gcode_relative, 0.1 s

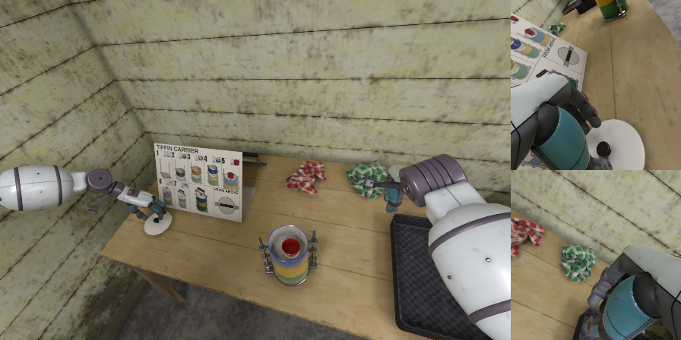R 767 -361 255, 0 0 -100, 99 10 0, 16, tips 22 40 153, 30 76 155, 6 76 154. L 509 481 63, -1 1 -100, -51 86 1, 50, tips 21 -23 153, 30 -93 155, 6 -93 154. Base. Camera 255 -301 858, 57 43 -70, 47 -87 -15

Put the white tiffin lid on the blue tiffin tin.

T1 G91 G1 X0.0 Y0.0 Z0.0 A0.0 B0.0 C0.0 S15.9
T2 G91 G1 X-0.4 Y0.1 Z-7.5 A0.0 B0.0 C0.0 S49.7
